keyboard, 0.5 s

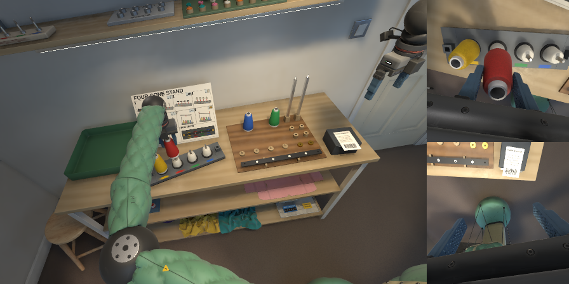R 497 431 551, 0 100 0, 92 0 40, 110. L -270 669 601, 0 100 0, 98 0 19, 46. Base. Camera 855, -8 75 66, 99 11 0

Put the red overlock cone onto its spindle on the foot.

L> f24 s1 x10
